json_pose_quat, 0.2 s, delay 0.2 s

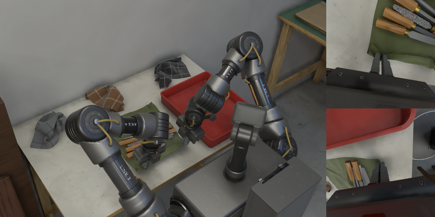R 360 -83 37, 18 0 -98, -98 2 -18, 2. L 360 105 39, 19 0 -98, -2 -100 0, 7. Base. Camera -388 659 1212, 56 -46 -69, -61 -79 3
{"right": {"position": [0.360, -0.083, 0.037], "rotation": [0.066, -0.697, 0.711, -0.064], "gripper": 0.002}, "left": {"position": [0.360, 0.105, 0.039], "rotation": [0.000, 0.995, -0.010, 0.094], "gripper": 0.007}, "base": [0.000, 0.000, 0.000]}

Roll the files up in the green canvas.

{"right": {"position": [0.362, -0.082, 0.045], "rotation": [0.075, -0.697, 0.710, -0.074], "gripper": 0.000}, "left": {"position": [0.363, 0.105, 0.049], "rotation": [0.003, 0.994, -0.010, 0.105], "gripper": 0.006}}
